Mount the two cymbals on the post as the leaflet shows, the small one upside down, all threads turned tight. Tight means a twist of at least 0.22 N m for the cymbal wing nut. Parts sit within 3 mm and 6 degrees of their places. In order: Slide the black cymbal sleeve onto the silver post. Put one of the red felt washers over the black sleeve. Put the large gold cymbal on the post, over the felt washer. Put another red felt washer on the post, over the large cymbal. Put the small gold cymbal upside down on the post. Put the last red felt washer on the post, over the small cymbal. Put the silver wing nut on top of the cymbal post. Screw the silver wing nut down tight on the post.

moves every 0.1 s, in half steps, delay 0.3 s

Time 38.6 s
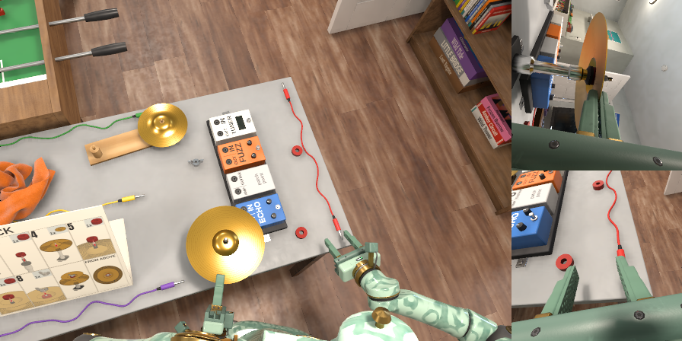C569 R578786313468557576592500539050e662749242 L498773285511478597497403478001e430750238

hold
R477500502 L498504481e499502498
R439502507 L494512450
R414504510 L488512433
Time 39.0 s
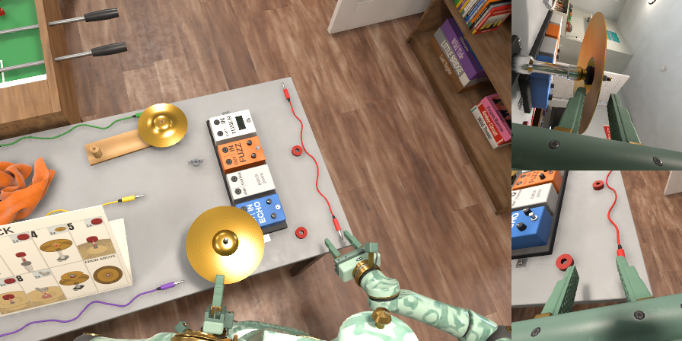C569 R578786313468557576592500539050e662749242 L498773285511477597496403477030e430751238

R409504508 L484506433
R432502506 L469482453505502502500
R469500504 L447446481512506503500
L430418506514506502500
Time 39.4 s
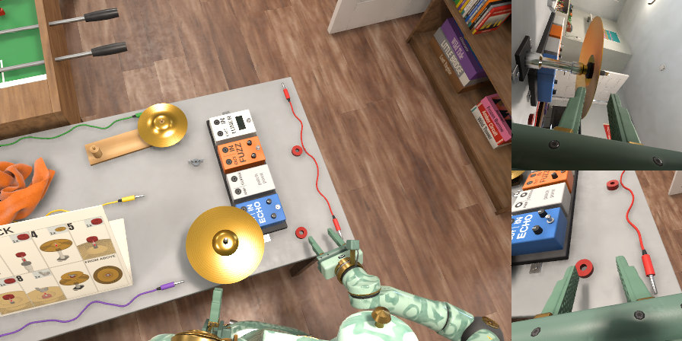C569 R562787315468557575592500539050e648758249 L496775273511477597496403477030e430751232

L424406518517506503500
L421408530515504504500
L419416545512500506500
L431450566501490511500
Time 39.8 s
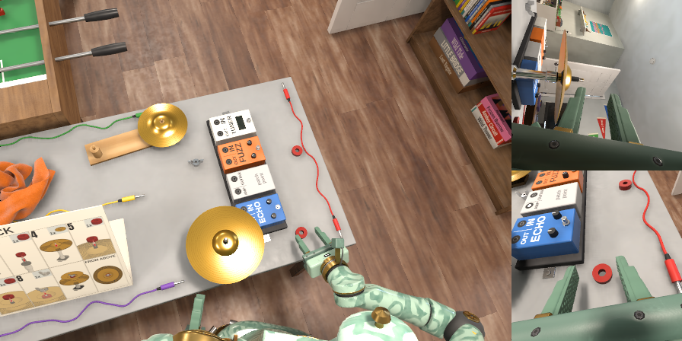C569 R558788316468557576592500539050e644759251 L482759272516468593497405468030e418733236

L451504589486476518500
L473534608475470516500
L489536618468472508500
L501522623467480500500
